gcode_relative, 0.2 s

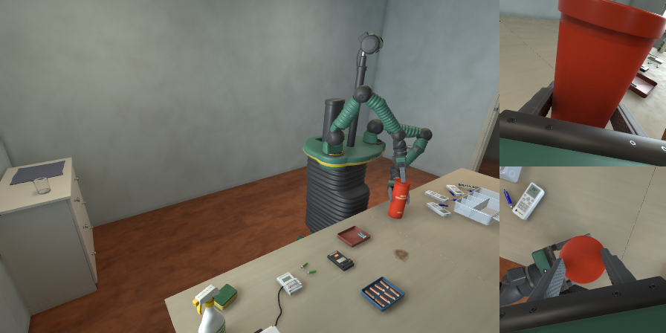R 416 14 261, 24 14 -96, 51 -86 0, 62. L 430 0 120, 62 -72 -31, -76 -65 0, 78. Base. Camera 1155 -1490 981, -78 48 -41, 53 85 -2

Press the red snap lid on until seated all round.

T1 G91 G1 X0.0 Y0.0 Z0.0 A0.0 B0.0 C0.0 S50.3
T2 G91 G1 X0.0 Y0.0 Z0.0 A0.0 B0.0 C0.0 S75.5
